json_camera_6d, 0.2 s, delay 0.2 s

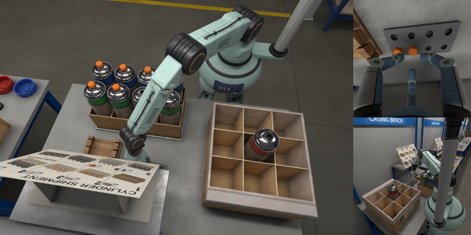R -178 223 995, -7 61 79, 67 62 -42, 40, tips 0 -28 147, 24 14 146, -24 14 147. Base. Camera 1083, 0 -47 -88
{"arm": {"position": [-0.178, 0.223, 0.995], "rotation": [0.742, -0.498, 0.448, 0.667, 0.617, -0.418], "gripper": 0.040, "thumb": [0.000, -0.028, 0.147], "index": [0.024, 0.014, 0.146], "middle": [-0.024, 0.014, 0.147]}, "base": [0.000, 0.000, 0.000]}

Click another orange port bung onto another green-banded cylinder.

{"arm": {"position": [-0.177, 0.238, 1.010], "rotation": [0.742, -0.493, 0.455, 0.667, 0.616, -0.420], "gripper": 0.040, "thumb": [0.000, -0.028, 0.147], "index": [0.024, 0.014, 0.146], "middle": [-0.024, 0.014, 0.147]}, "base": [0.000, 0.000, 0.000]}
